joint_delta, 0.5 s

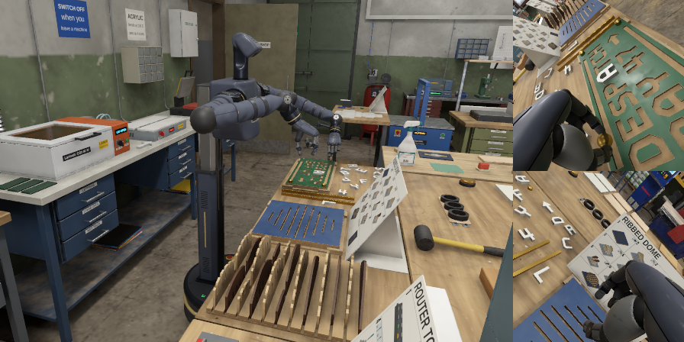R joints 82 86 -71 134 77 -67 34, 426 -290 272, 0 0 -100, 96 29 0, 19, tips 15 23 125, 15 71 125, 6 44 74, -10 40 66, -21 39 59. L joints 62 71 -81 85 124 -65 -88, 465 360 76, 1 -4 -100, -4 100 -4, 9, tips 15 -28 124, 16 -59 125, 7 -45 62, -10 -43 56, -22 -42 51. Torso joints 780. Base. Camera 620 -1650 653, -27 91 -32, 96 29 2

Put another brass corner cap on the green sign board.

R500500500500499500500501t500499499i500500500m500500500r500500500l500500500 L433635505598510406295491t501488497i502512496m500500500r500500500l500500500 B500500500
